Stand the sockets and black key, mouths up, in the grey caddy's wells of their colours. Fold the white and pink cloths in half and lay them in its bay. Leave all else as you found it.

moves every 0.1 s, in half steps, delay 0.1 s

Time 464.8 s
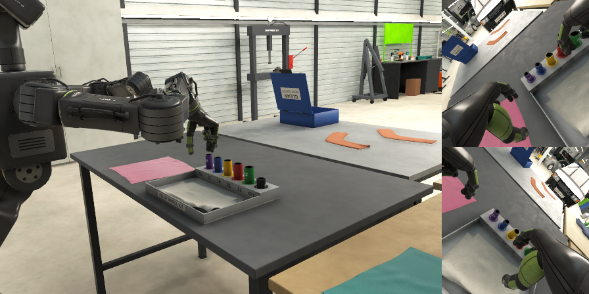C514 R481570542494599492567510574066t515506624i523587625m507587625r490540566l479539559e464530452 L448572582492599495418490444065t514493624i523413625m506413625r490460566l479461560e378531626

R557520421498492504500 L553520417
R545540436498494502500 L542540432498502502500e545512436
R530556455498496500500 L530558453e528504455
R514556479 L516556476e514502477
R503542494 L503542494
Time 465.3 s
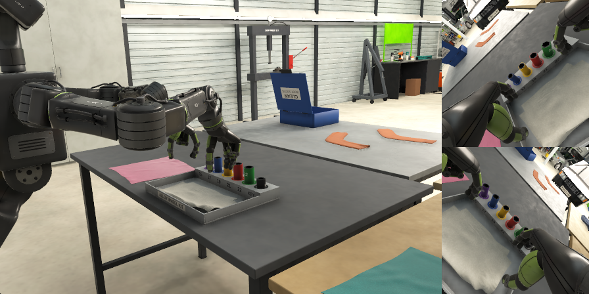C514 R494580523491599490562514577066t515506624i523587625m507587625r490540566l479539559e457531438 L461582562488599493417486446065t514493624i523413625m506413625r490460566l479461560e392533608

R496522500 L496522500
R496504500 L496504502
hold
L498498500
hold
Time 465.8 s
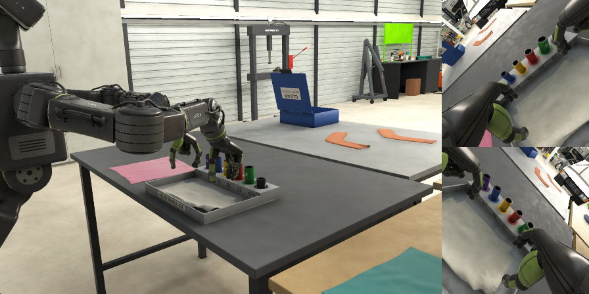C514 R495586522491599489562514577066t515506624i523587625m507587625r490540566l479539559e457533437 L462588561488599493417486446065t514493624i523413625m506413625r490460566l479461560e393535607

hold
R496496504 L496498502
hold
L496496502
hold
hold
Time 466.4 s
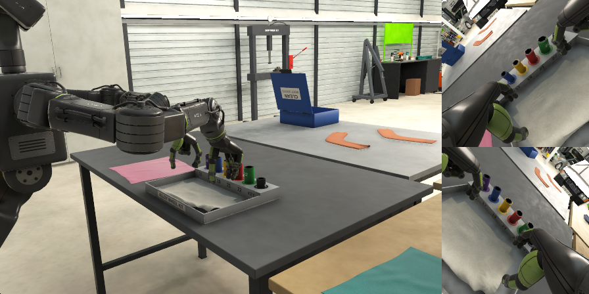C514 R495586522491599489562514577066t515506624i523587625m507587625r490540566l479539559e457533438 L462588562488599493417486446065t514493624i523413625m506413625r490460566l479461560e392535607

hold
R494510503500506500500t500493500i500507500m500508500e500496502 L492510505500502500500
R490524503502512498500 L487524509500504500500
R488534503502514498500 L485536511498504500500
R490542501500512498500m500501500 L483542510500504500500
R494540501500508500500 L488540505
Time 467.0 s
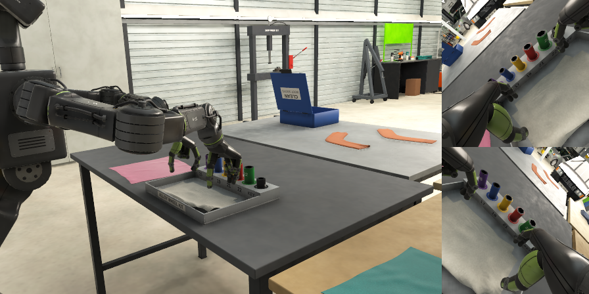C514 R494591523491599491568513573080t515500624i523594625m507594625r490540566l479539559e457533438 L460593563488599492416486448065t514493624i523413625m506413625r490460566l479461560e391537609

R496540500 L494540503
R496534500 L498536500
R496526500 L498526500
L498514500
R498500500
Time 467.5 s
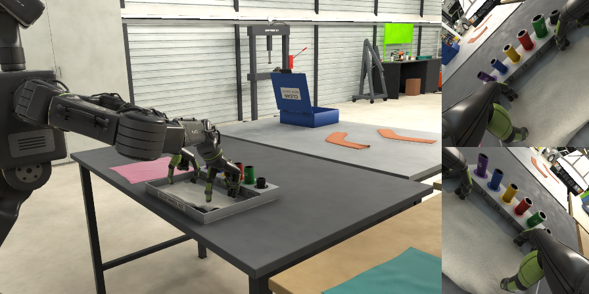C514 R493602523491599491570513570080t515499624i523594625m507594625r490540566l479539559e457537439 L459603564488599493415486448065t514493624i523413625m506413625r490460566l479461560e389543609

hold
R498500500 Li501499501
Rm500501500
R498500500500500500500 L496500500m500499501
L498502500i501498500
hold
R498498500500500500500
hold
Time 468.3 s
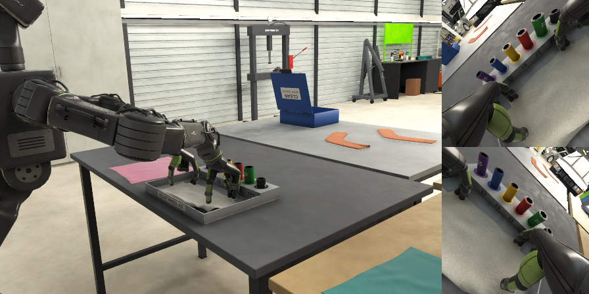C514 R493602523492599491570512570080t515499624i523594625m507594625r490540566l479539559e457537439 L459604564489599493415487448065t514493624i524414626m506413625r490460566l479461560e389543609

Rm499501501
L496502500m500498500
R500498496 L492502503i501497499
R503500492 L489502507
R503500488 L485502511i500498500
R503500488m500501500 L483502514
R503500488 L483502514i499501501e493494513
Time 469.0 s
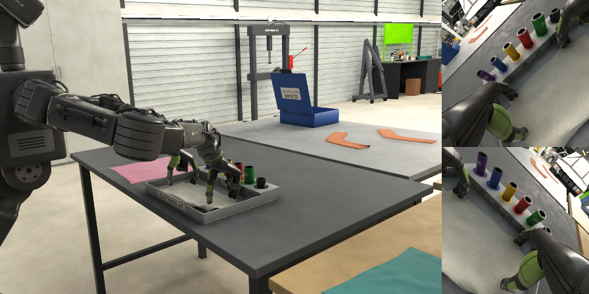C514 R494602522492599492570512571081t515499624i523594625m506595626r490540566l479539559e456536438 L458604565489599493415487449067t514493624i524411625m507411625r490460566l479461560e388543610

R503500488m499500500 L485502511i499502500
R501500492 L489502509m498501501
Li499503500
Rm499499500
Lm499501500
Rm498498500
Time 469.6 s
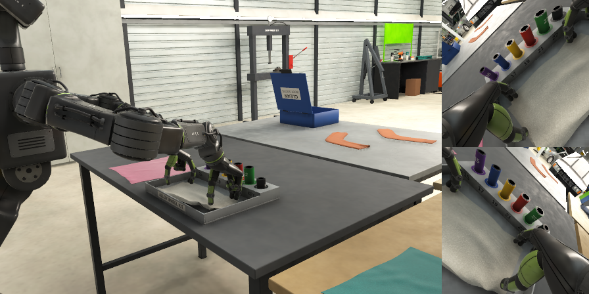C514 R495602520492599492570512571081t515499624i523594625m506595625r490540566l479539559e456536436 L456604566489599493415487449067t514494624i524413625m506412625r490460566l479461560e387542613

Lm499502500
R498498498
R498492498 L490502505
R496488498 L489502507
R496482500m501499500 L487502509
R496480502m501500500 L485502509
R496480502 L485502509
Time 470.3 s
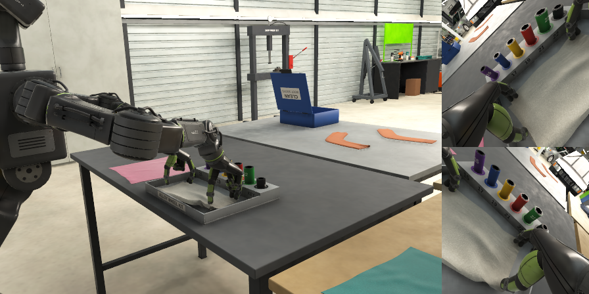C514 R495600519491599491570512570080t515499624i523594625m505594625r490540566l479539559e455535436 L455604567489599493415487449066t514493624i524413625m506413625r490460566l479461560e386542614

R496482500 L487502509
R496488498 Li499502500
hold
hold
hold
R496480500t500507500i500494500m500495500 L494486503
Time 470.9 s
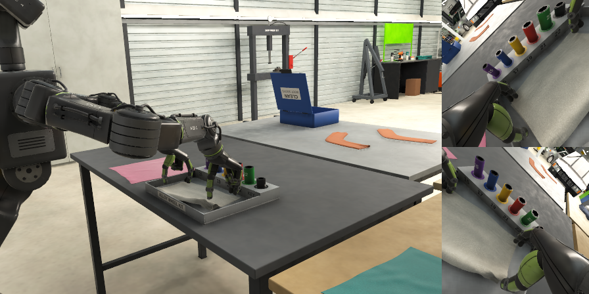C514 R495597519491599491570512570080t515499624i523594625m506594625r490540566l479539559e455534435 L453604568489599493415487449065t514494624i524413625m506413625r490460566l479461560e385542615

R494460501 L492466501i500501500
R488434505i500495500m500495500 L492438499i500499500m500499500
R479416514t500505500i500497500 L488418501m501499500
R465416533500502498500t500501500i500499500 L481408514e492450523
R450426553502504498500 L473410531500500498500e481446534
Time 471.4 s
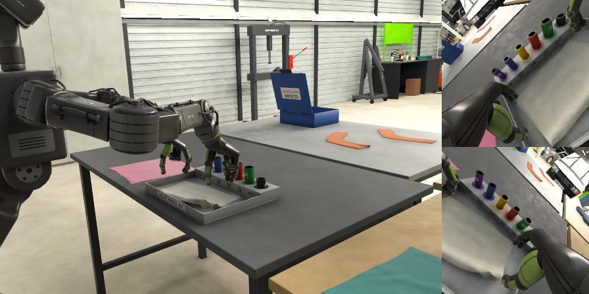C514 R493585520491599492570512570067t515506624i523588625m506588625r490540566l479539559e455531435 L452592568488599493415486448066t514494624i523413625m506413625r490460566l479461560e385537617

R442448569502506498500e531492551 L460426552502500498500
R437468580502506498500e534502565 L452444569502500498500
R435476584502506496500e535510579 L449462579502500496500
R435482584502506496500e534508585 L447476583502498496500
R435482584502506496500 L443482585504498498500
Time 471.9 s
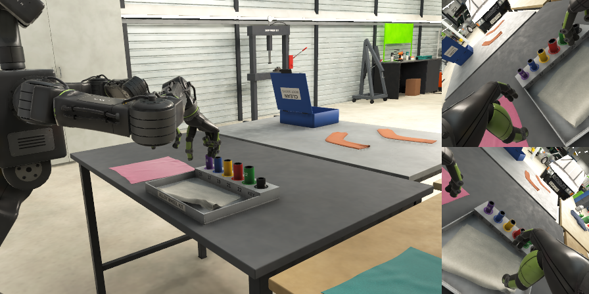C514 R478572539494600494574509567066t515506624i523587625m506588625r490540566l479539559e463531449 L442574583491599494415490448066t514494624i523413625m506413625r490460566l479461560e373526630

R435480584504504498500 L445478585504500496500
R435484584504504498500 L445482583504500496500
R437484584502506496500 L445484583502498496500
R437482584502506496500e504494612 L445482585502498496500
R435482584502506498500e494488615 L445480585504500498500
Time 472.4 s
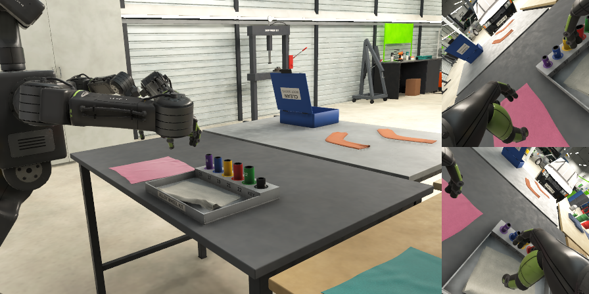C514 R461568562497600496578505563066t515506624i523587625m506588625r490540566l479539559e469533477 L427570606495600497415494447066t514494624i523413625m506413625r490460566l479461560e348526643

R435482582504506498500e484490614 L445480583504500498500
R435482582504506496500e476490613 L447480583504498496500
R437482582504506496500e468490609 L447480583504498496500
R439482582504506496500e461482604 L447482581502498496500
R441482578504506498500e460464590 L451482579502498496500
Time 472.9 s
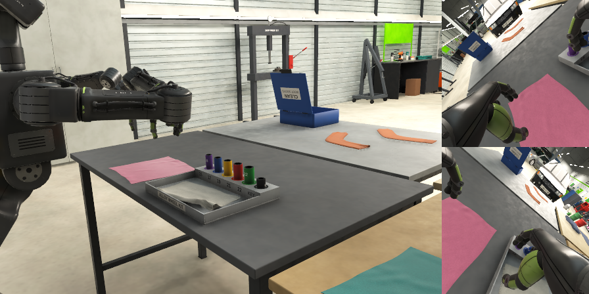C514 R444563586499600499581501558066t515506624i523587625m506588625r490540566l479539559e464529507 L413565630499600499416499446066t514494624i523413625m506413625r490460566l479461560e322524647

R446484571504504498500e457464580 L454482570504500496500
R459488554502504498500e461476564 L467486553
R471492533 L477492534
R487492515502502500500 L489492515
hold
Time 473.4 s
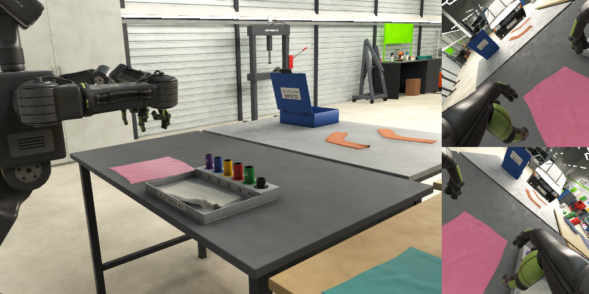C514 R431560603502600500584499555066t515506624i523587625m506588625r490540566l479539559e454523527 L402562647502600501416502446066t514494624i523413625m506413625r490460566l479461560e306523644

hold
hold
hold
hold
R500498496 L500498496
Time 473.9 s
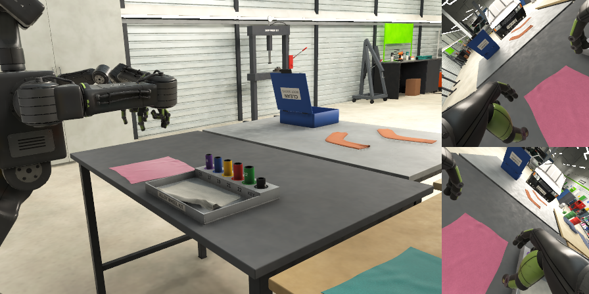C514 R431560604502600501584498554066t515506624i523587625m506588625r490540566l479539559e453523527 L402562648502600501416502446066t514494624i523413625m506413625r490460566l479461560e305523644

R501498494 L501498494
hold
hold
R498498496
hold
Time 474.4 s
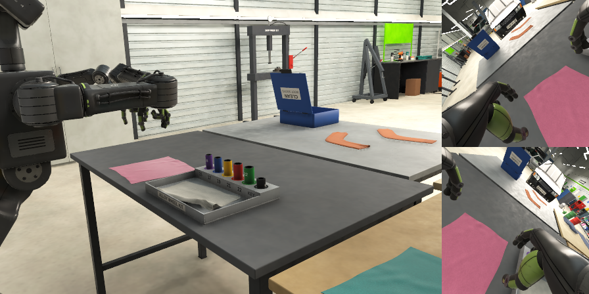C514 R431560604502600501584498554066t515506624i523587625m506588625r490540566l479539559e453523527 L402562648502600501416502446066t514494624i523413625m506413625r490460566l479461560e305523644

R500506498 L500504498
R504522498 L502520498500498500500
R510544499500498500500 L506542499
R514564501 L512566501
R516582503 L514582503e508520501
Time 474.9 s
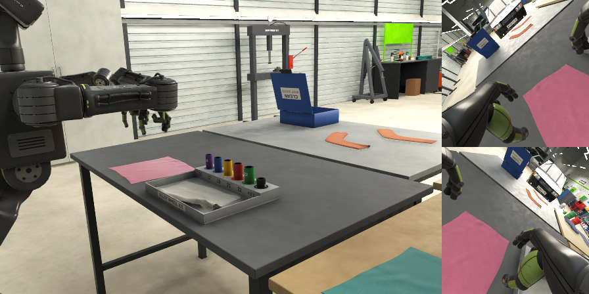C514 R432565604502600501584498555066t515506624i523587625m506588625r490540566l479539559e454526526 L403567648502600501416502445066t514494624i523413625m506413625r490460566l479461560e306525644

R516592503502498500500 L514590503500498498500e512522501
R516594503 L512594505e516528501
R516594501 L512596503502498500500e524530502
R512586501 L510586501502498500500e520532500
R506576499500498500500 L506574499e516530499
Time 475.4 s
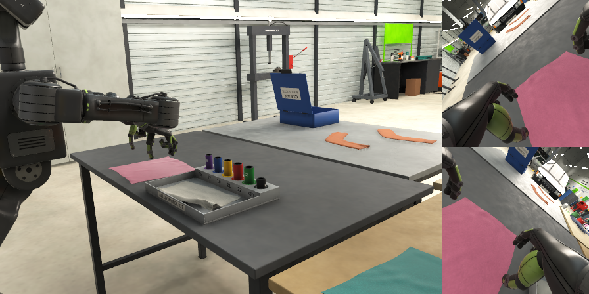C514 R437590605502600501583498556066t515506624i523587625m506588625r490540566l479539559e454539524 L407592650502600501417502444066t514493624i523413625m506413625r490460566l479461560e310531645

R502558498 L502556498
R500542496 L500540498
R500522498 L500524498
R500508498
Lt501500501
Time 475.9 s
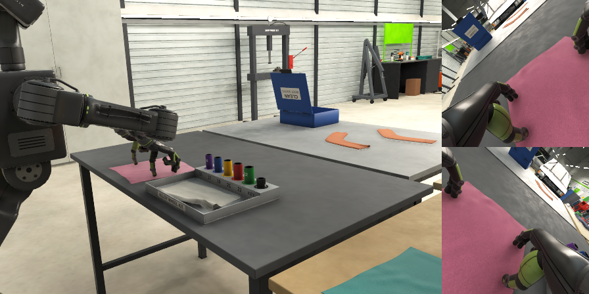C514 R438605606502600501582498557066t515506624i523587625m506588625r490540566l479539559e452546523 L407606650502600501417502444066t514494624i523413625m506413625r490460566l479461560e313537644

Rm501500500
hold
Rt502517500i498486500m498487500
Rt502524502i499492502m497491503
Rt502526501i500491502m497489502 Lt502500500
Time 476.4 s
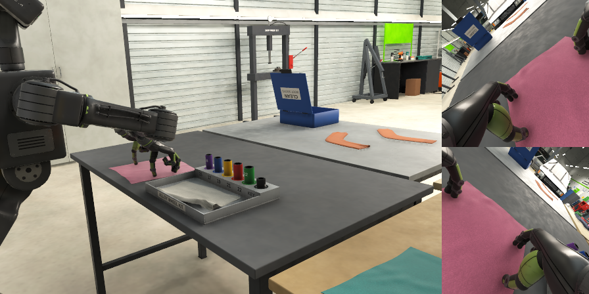C514 R438605606502600501582498557062t515507624i523584625m506585625r490540566l479539559e452546523 L407606650502600501417502444066t514494625i523413625m506413625r490460566l479461560e313537644

Rt503527499i500490501m499487500
Rt503521497i500487499m500485498
Ri499486498m501485498
Ri499486498m501486498
Ri499488497m500486497
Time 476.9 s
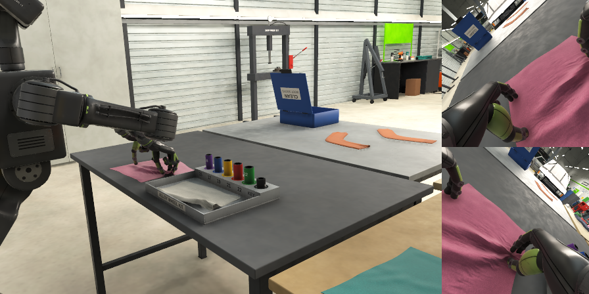C514 R438605606502600501582497557012t519540624i522565626m504570627r490540566l479539559e452546523 L408606650501600501417502444067t515494624i523413625m506413625r490460566l479461560e313537644

Ri499489497m500486496
Rm501488496 Lt502499500
hold
hold
Rm500495498
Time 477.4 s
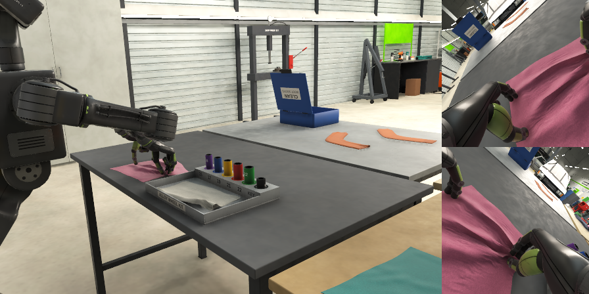C514 R438605606502600501582498557002t519539624i521556625m504555624r490540566l479539559e452546523 L407606650501600501417502444066t515494624i523413625m506413625r490460566l479461560e313537644

Lt503487500i498513500m498514500
Lt505472501i499509502m497510503
Lt504473501i500510501m497512501
R500502496 Lt505471499i500511500m499513499
Lt504474497i500513499m500515498
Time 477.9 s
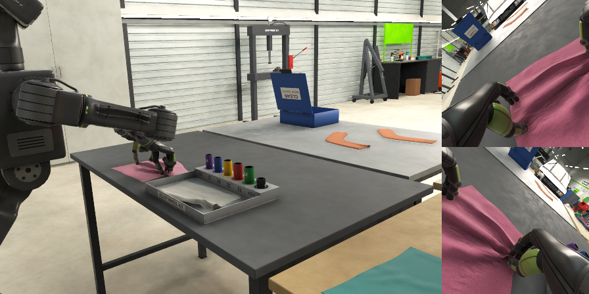C514 R437605606502600501582498557001t519538624i521555624m504553623r490540566l479539559e452546523 L407606650501600501417502444046t516483627i522423627m504422628r490460566l479461560e313537644

Li499513499m501514498
Li499512498m501513497
Li499513497m501513496
Li499511497
hold
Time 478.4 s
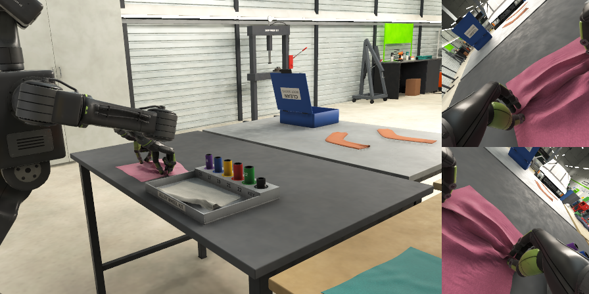C514 R437605606502600501582498557001t519538624i521555624m504552623r490540566l479539559e452546523 L407606650501600501417502444006t518466626i521444624m504446623r490460566l479461560e313537644

hold
hold
R500490498 L502492500
R500474498 L502476500
R502452498e508470503 L500452498
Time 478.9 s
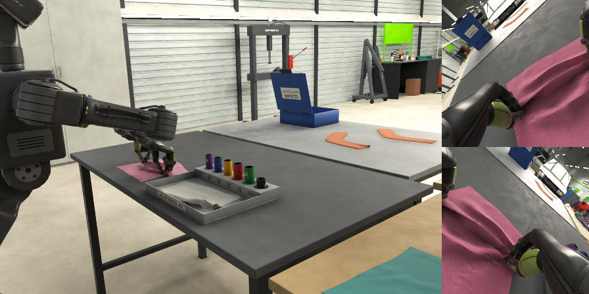C514 R437604606502600501582498557001t519538625i521554624m504552623r490540566l479539559e452546523 L407605650501600501417502444000t519461625i521450623m505450622r490460566l479461560e313537644

R499438494 L497436494
R497432494 L498432496
R498436496 L498436496
R500448500 L500448498
R502464500 L500462498
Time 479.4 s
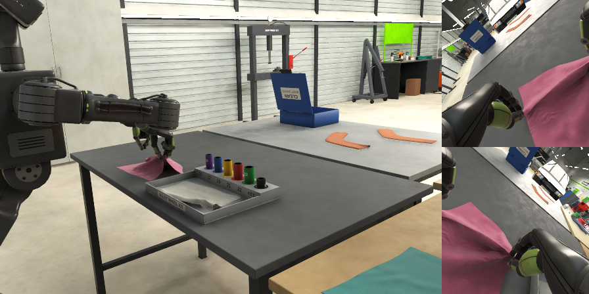C514 R437588605502600501582498557000t519538625i521554624m504552623r490540566l479539559e454538523 L407590650502600501417502444000t519461625i521449623m505450622r490460566l479461560e311532645

R500480498 L500480498
R500492496 L500492496
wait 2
L500498498
hold
L500500498t496513500i503483503m502482504
L500504496t496525500i503473503m501473504
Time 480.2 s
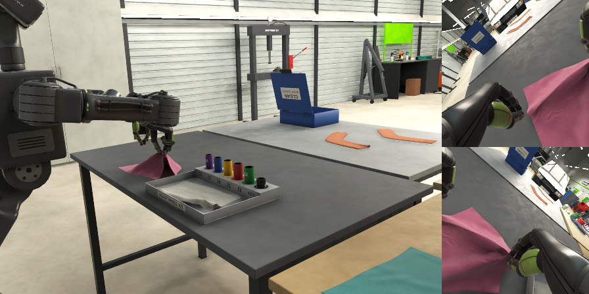C514 R438585606502600501582498557000t519538625i521554624m504552623r490540566l479539559e455536524 L407586650502600501417502444000t519461625i521449623m505450622r490460566l479461560e310531645

L501508494500502500500t497531500i502469502m501471503
L501508494i501479499m500479500
L502508496500502500500
L500506498
L500506496500502500500i500499500
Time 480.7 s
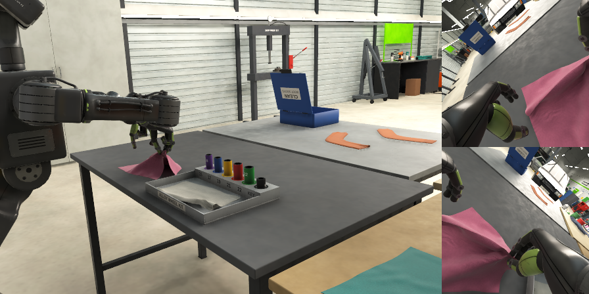C514 R438585606502600501582498557000t519538625i521554624m504552623r490540566l479539559e455536524 L408589649502600501417502445064t515493625i524414625m506414626r490460566l479461560e311532645

L500506496
L502508496
L502508496500502500500
L502508496
L500506496
